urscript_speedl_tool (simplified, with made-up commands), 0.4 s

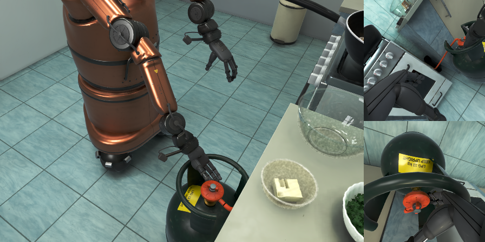R 114 735 486, 52 18 -83, 35 84 41, 81, tips 13 -18 99, 18 98 99, 4 100 100, -10 99 97. L 148 564 819, 0 100 0, -77 0 64, 81, tips 13 10 103, 18 -89 104, 3 -89 105, -11 -90 102. Camera 1280, 2 70 71, 100 -3 0

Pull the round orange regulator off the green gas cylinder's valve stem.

right: speedl(in_tool([-0.010, 0.004, 0.003, 0.00, 0.00, 0.00]), a=5)
right: rq_move(0)
right: set_thumb([-0.002, -0.012, -0.010])
right: set_index([-0.001, 0.019, -0.012])
right: set_middle([-0.001, 0.015, -0.014])
right: set_ring([0.000, 0.007, -0.006])
left: speedl(in_tool([-0.002, 0.001, 0.000, 0.00, 0.00, 0.00]), a=5)
left: rq_move(0)
left: set_thumb([0.000, 0.000, 0.000])
left: set_index([0.000, 0.000, 0.000])
left: set_middle([0.000, 0.000, 0.000])
left: set_ring([0.000, 0.000, 0.000])
